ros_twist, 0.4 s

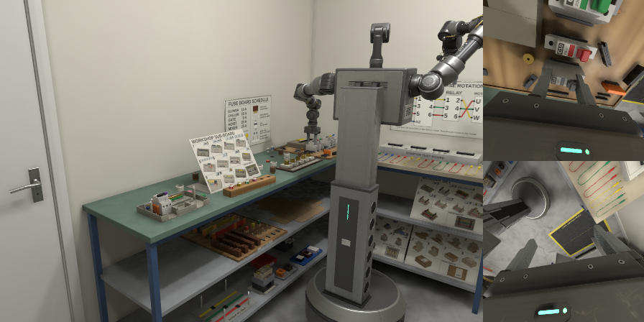R 420 -259 531, 0 0 -100, 90 -44 0, 110. L 503 594 76, 0 0 -100, -2 -100 0, 44. Base. Camera -1856 -696 635, 74 62 -25, 64 -77 -1

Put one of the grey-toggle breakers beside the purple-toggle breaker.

right_twist: {linear: {x: 0.000, y: 0.000, z: 0.000}, angular: {x: 0.00, y: 0.00, z: 0.00}}
right_gripper: {position: 0.110}
left_twist: {linear: {x: 0.002, y: -0.002, z: 0.032}, angular: {x: 0.00, y: 0.00, z: 0.01}}
left_gripper: {position: 0.034}
cmd_vel: {linear: {x: 0.000, y: 0.000}, angular: {z: 0.000}}
